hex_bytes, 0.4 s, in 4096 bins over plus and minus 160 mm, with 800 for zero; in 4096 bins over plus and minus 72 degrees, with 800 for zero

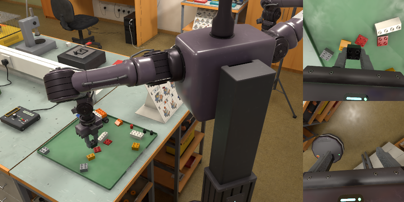R 561 668 1368, 0 100 0, 95 0 32, 110. L -292 896 966, 0 100 0, 71 0 70, 30. Base. Camera 970, -2 57 82, 100 3 0

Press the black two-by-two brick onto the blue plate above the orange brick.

7FC7FF7FE800800800000BFC9BB708800800800FFF800800800
